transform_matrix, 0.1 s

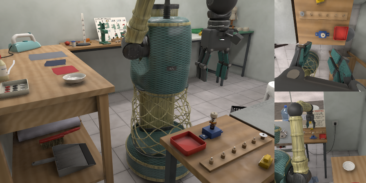R 744 -37 210, 0 0 -100, 9 -100 0, 63. Base. Camera 1363 -382 420, -92 13 -38, 15 99 -1
matrix: 0.996 0.088 -0.002 0.744 0.088 -0.996 0.000 -0.037 -0.001 0.000 -1.000 0.210; gripper: 0.063
base: 0.000 0.000 0.000

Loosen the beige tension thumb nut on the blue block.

matrix: 0.960 -0.280 -0.002 0.750 -0.280 -0.960 0.000 -0.036 -0.002 0.001 -1.000 0.202; gripper: 0.052
